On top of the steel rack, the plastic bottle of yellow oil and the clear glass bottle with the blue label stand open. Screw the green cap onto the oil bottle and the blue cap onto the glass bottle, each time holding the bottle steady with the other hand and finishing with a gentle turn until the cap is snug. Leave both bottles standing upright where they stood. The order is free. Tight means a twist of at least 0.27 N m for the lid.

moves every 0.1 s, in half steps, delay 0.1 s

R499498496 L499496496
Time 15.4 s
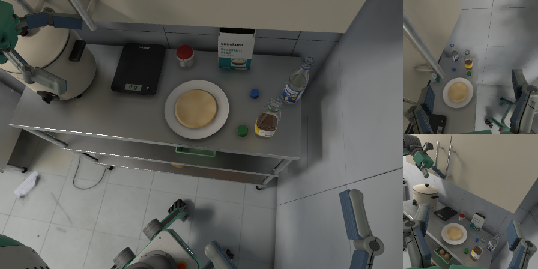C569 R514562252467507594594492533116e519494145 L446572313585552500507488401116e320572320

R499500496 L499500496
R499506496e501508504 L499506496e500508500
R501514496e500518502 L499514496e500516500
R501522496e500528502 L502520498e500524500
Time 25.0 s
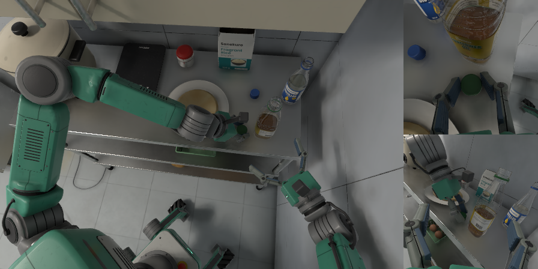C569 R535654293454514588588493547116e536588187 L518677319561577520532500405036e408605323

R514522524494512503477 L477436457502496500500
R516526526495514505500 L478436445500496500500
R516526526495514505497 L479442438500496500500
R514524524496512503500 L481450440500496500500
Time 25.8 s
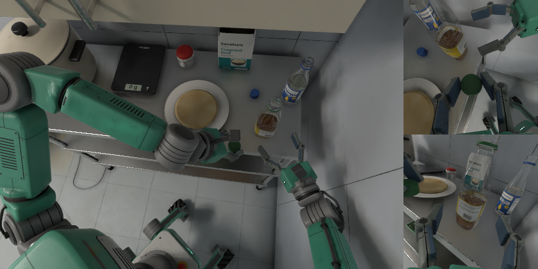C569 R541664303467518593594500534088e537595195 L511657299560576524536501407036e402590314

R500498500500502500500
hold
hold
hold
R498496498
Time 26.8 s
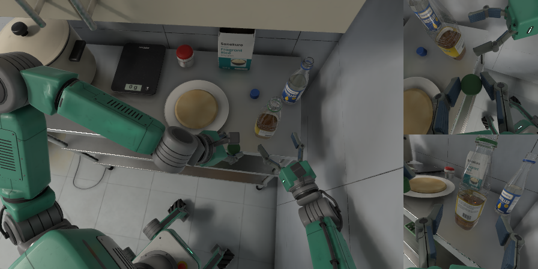C569 R541664303468518593595500532088e536595196 L510656298560576524537500407036e402589312

R496498511502504500500
R489500524502506500500
R484502541e494520529
R482502553e493526537
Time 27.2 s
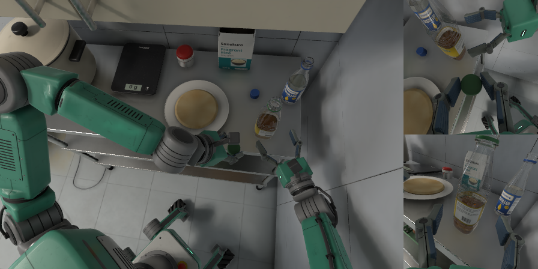C569 R540665307470517594595500530088e535596197 L510656298560576524537500407036e402589312

R480500556e490526540
R483498549
R487498536
R491498524
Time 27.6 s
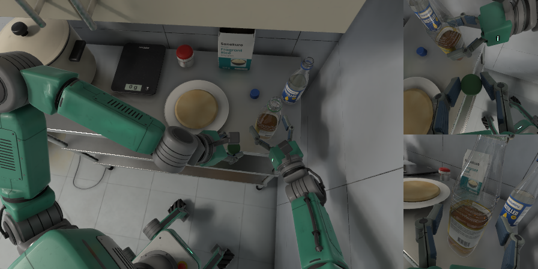C569 R536665319470517594595500530088e533600205 L510656298560576524537500407036e402589312

R496496511
hold
hold
R499498496500500500463
hold
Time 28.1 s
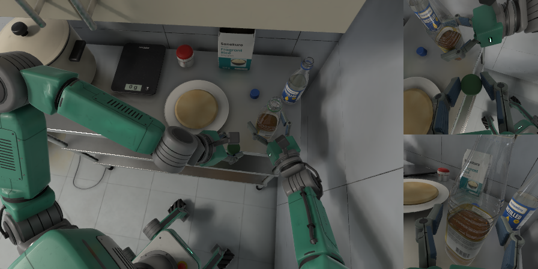C569 R535666321471517594595500530088e532602207 L510656298560576524537500407036e402589312

hold
hold
hold
hold
hold
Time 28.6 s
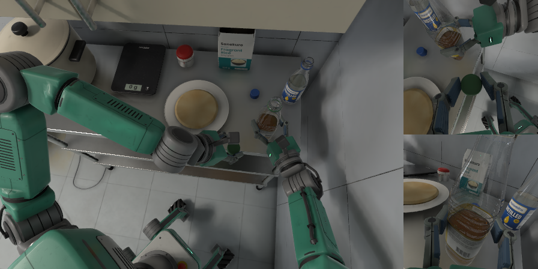C569 R535666321470517594595500530063e532602207 L510656298560576524537500407036e402589312

hold
hold
hold
hold
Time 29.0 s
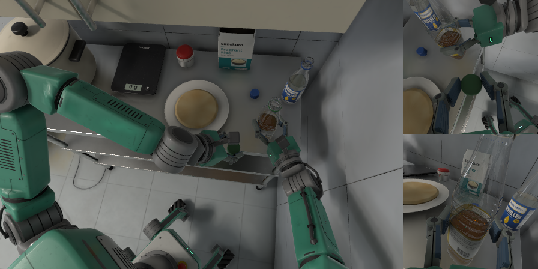C569 R535666321470517594595500530058e532602207 L510656298560576524537500407036e402589312

R500498498500500500490
R500500498
hold
hold
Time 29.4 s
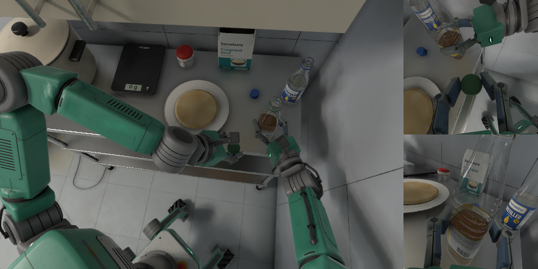C569 R535666321470517594595500530058e532602207 L510656298560576524537500407036e402589312

hold
hold
R501482490500500500504 L499486492
R498466476500498500500 L497472482
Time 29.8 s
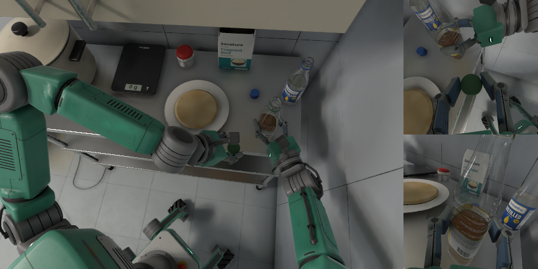C569 R535666321470517594595500530056e532602207 L510656298560576524537500407036e402589312

R495454450502492500500 L496456470
R493458426500488500500 L497446464500502500500
R489472413500486500500 L498442462
R480488408500484500500e518474445 L498440460498502502500
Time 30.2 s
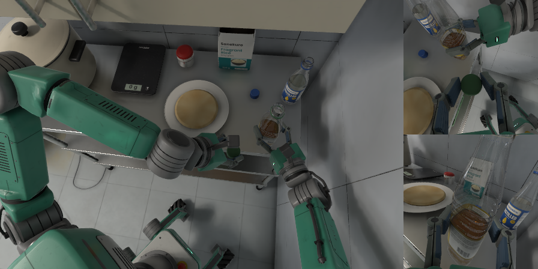C569 R534659312466518592594500534056e532594200 L510648293560576523536500407036e400585310

R467510414500484500500 L498440460
R457526426500484500500 L501442464500502500500
R453534442502486500500 L499450468
R457536456500488500500 L498456472
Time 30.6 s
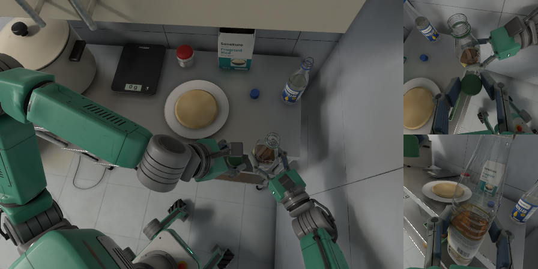C569 R528661294457518588590500544056e535589189 L510636285560577522535500406036e400582305

R467530470500492500500 L499464480500502498500
R475520479500494500500 L498474486
R484508490 L497486492
hold
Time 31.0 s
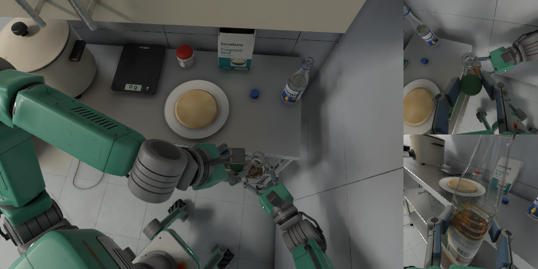C569 R521668287451517585587500550056e537591189 L510629280560577522534500406036e399580302

hold
hold
hold
hold
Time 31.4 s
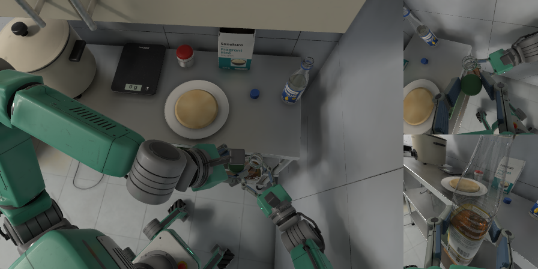C569 R521668286451518585587500550056e536591190 L510628280561577522534500406036e399580302

hold
hold
hold
hold
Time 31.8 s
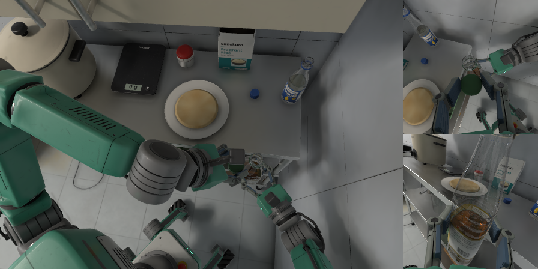C569 R521668286451518585587500550056e536591190 L510628280561577522534500406036e399580302

R498496500
hold
hold
hold
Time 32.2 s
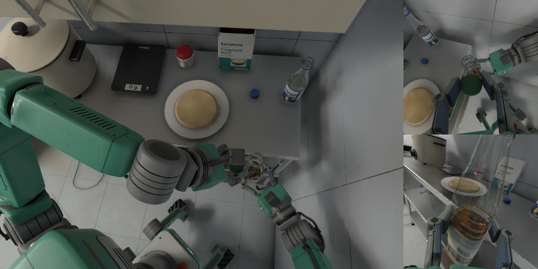C569 R521668287451518585587500550056e536591190 L510628280561577522534500406036e399580302

L515496504
L532498511
L545502516
L547502517502500500500
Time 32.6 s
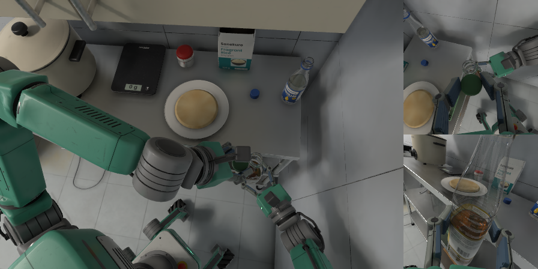C569 R520668287451518585587500550056e536591190 L513628281560577521534500406036e402580302

L539502515
L525506508
L510504503
hold
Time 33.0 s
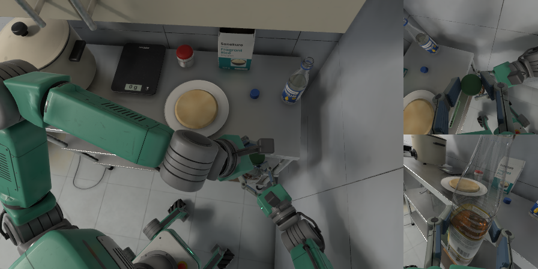C569 R521668287451518585587500550056e536591190 L522630285560577522534500406036e409583302

L498496500
R498496498
hold
L496498499
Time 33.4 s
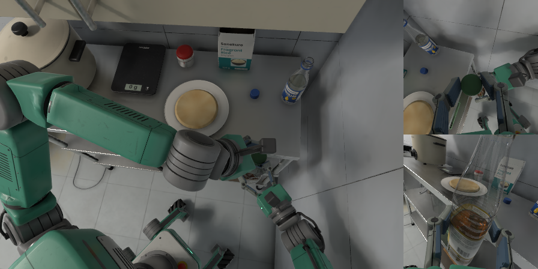C569 R521668286451518585587500550056e536591190 L522630285560577522534500406036e410583302

L496502499
L498506498
L498510498
hold
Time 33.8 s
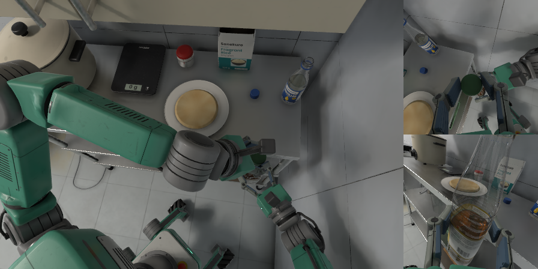C569 R521668286451518585587500550056e536591190 L522631285560577522534500406036e410583302

hold
hold
hold
L498504500
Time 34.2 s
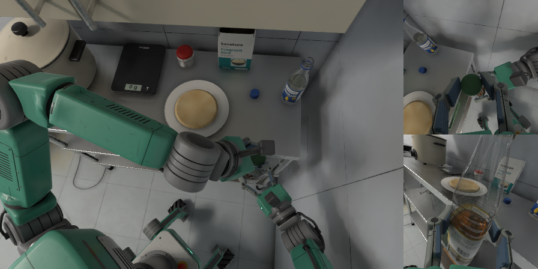C569 R521668286451518585587500550056e536591190 L522632285560577522534500406036e410583302

L498508500
L498508498
L498502498500500500513
hold
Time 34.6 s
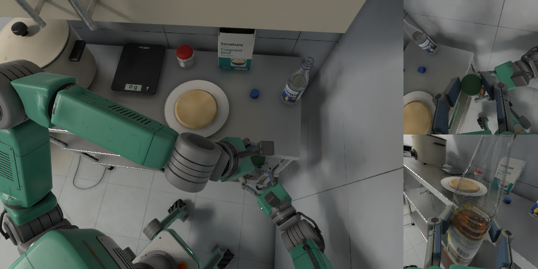C569 R521668286451518585586500550056e536591190 L522634285561577522534500406036e410583302

hold
hold
hold
hold
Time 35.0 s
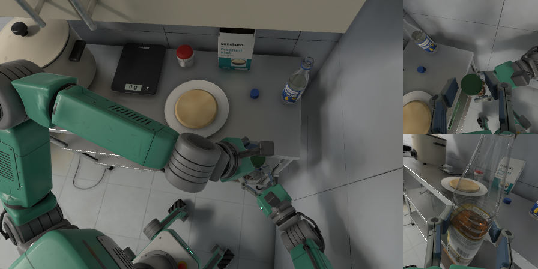C569 R521668286451518585587500550056e536591190 L522634285560577522534500406049e410583302

L498498498498496500500
L498498498482480503500
L498498498466462505500
L498498500455444509500
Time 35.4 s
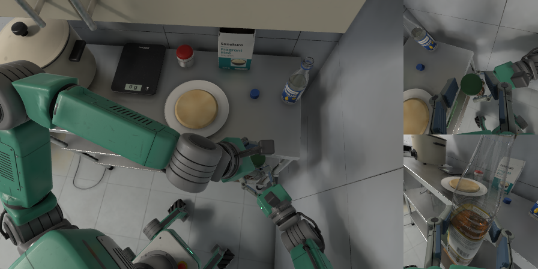C569 R521668286451518585587500550056e536591190 L522634285558578522540495408049e411584302

L498498498449432512500
L498498498449426514500
L498500498454422515500
L498500498458420516500
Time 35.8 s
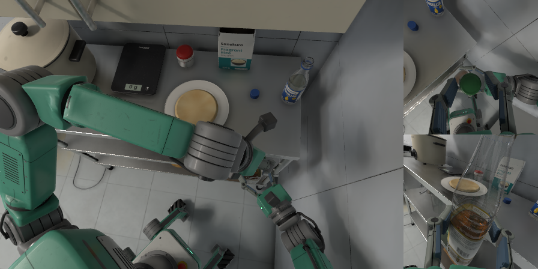C569 R521668286451518585587500550056e536591190 L522635285542589515578473444049e417584299

L498498498462418518500
L496498499469416521500
L496498499473416522500
L498498498477418522500
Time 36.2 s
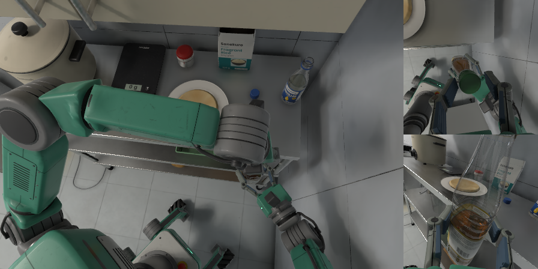C569 R521668286451518585587500550056e536591190 L522635285522597508597478509049e426585292

L498498500483424521500e550528481
L498498500488438518500e545532491
L496498499494454515460
L496498499497474508460
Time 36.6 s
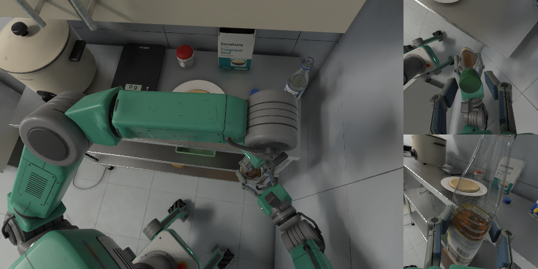C569 R521668286451518585587500550056e536591190 L522635285504600501579497562049e435590288

L496496499500492502460
L496496501500500500460
L496496501500500500490
L496498501500500500490
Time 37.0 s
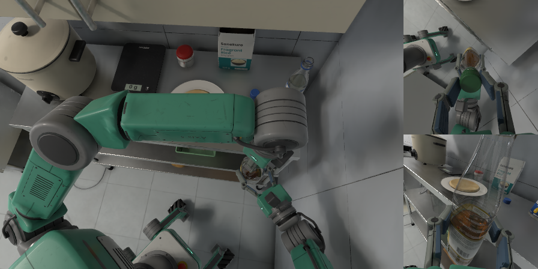C569 R521668286451518585587500550056e536591190 L522635285500600500571500570036e438591286

L496498501500506498490
L496498501500528498500
L496498501500554500500
L498498500500582500500
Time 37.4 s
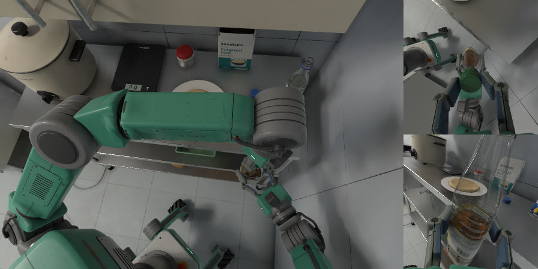C569 R521668286451518585587500550056e536590190 L522635285500600500577500564036e437591287

L498498500500600500500
L496498501500606500500
L496498501500608500500
L496498501500610500500
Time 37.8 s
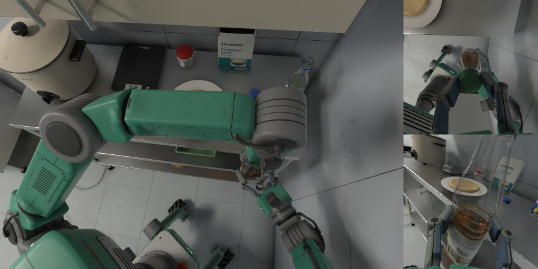C569 R521668286451517585587500550056e537591190 L522635285500600500600500500036e438594291

L496498501500610500500
L496498499500608500500
L496498499500608500500
L496498501500610500500
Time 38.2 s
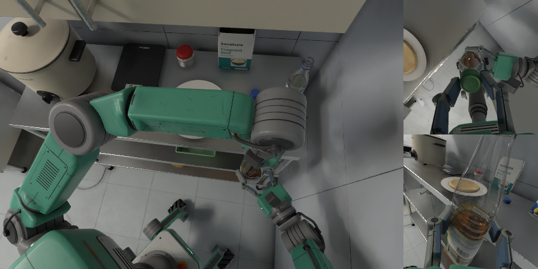C569 R521668286451517585587500550056e537591190 L522635285500600500568500427036e439598294

L496498501500610500500
L496498501500608500500
L496498501502608500500
L496498501502608500500
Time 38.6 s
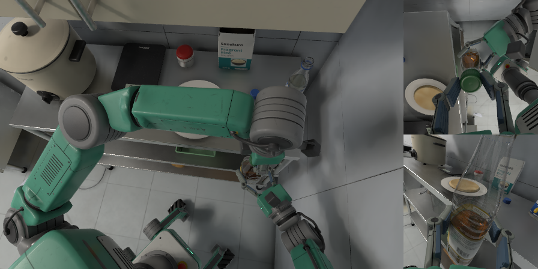C569 R521668286451517585587500550056e537591190 L522635285500600499493499400036e440602297

L496498501502610500500
L498498500502610500500
L498498498500608500500
L498498498500608498500e504506499
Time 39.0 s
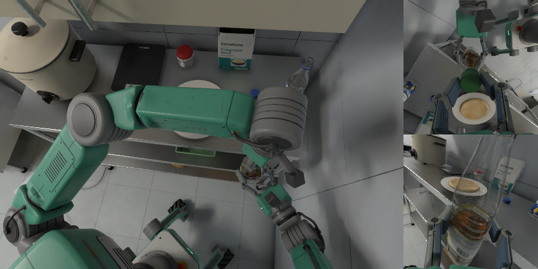C569 R521668286451518585587500550056e536591190 L522636285499600500422499437036e442605299

L496498499500608498500
L496496499500606500500e504506499
L498498500500602500500e503500495
L498498500500592500500
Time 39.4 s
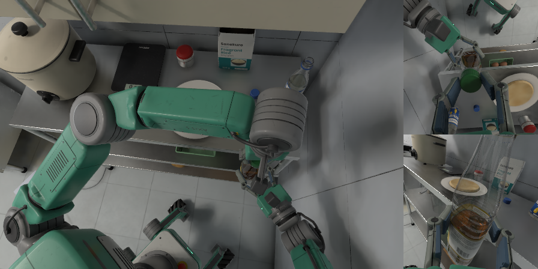C569 R521668286451518585587500550056e536590190 L522636285500600500401500513036e442606299

R496496501500500500490 L496498499500576500500e504504497
R496496499500498500500 L496498499500544500500
L496496499500520500500
L496496501500520500500
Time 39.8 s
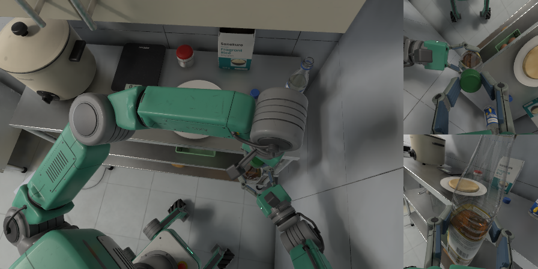C569 R521668286451517586587500550056e536591189 L522636285500600500421500561036e442606299

R498496500 L496498501500530500500
L496498501500534500500
R498496500500496500500 L496498499500532500500
L496498499500528500500e501498496
